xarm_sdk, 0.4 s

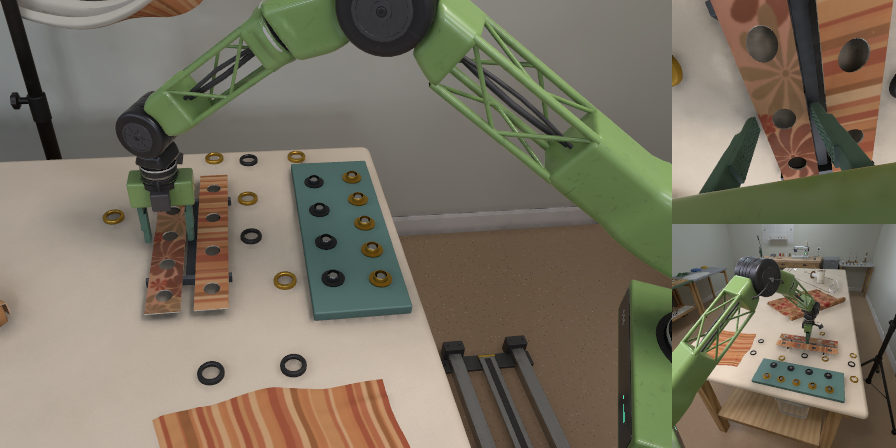R 1015 74 18, 0 0 -100, -88 -47 0, 68. Base. Camera 436 830 784, 24 -74 -62, -94 -34 4
arm.set_servo_cartesian([1015.1, 73.6, 18.1, -179.9, 0.0, -61.8])
arm.set_gripper_position(555)
base.move(0.0, 0.0, 0.0)

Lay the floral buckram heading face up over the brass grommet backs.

arm.set_servo_cartesian([1014.9, 73.5, 18.5, -179.9, 0.0, -62.3])
arm.set_gripper_position(441)
base.move(0.0, 0.1, 0.0)
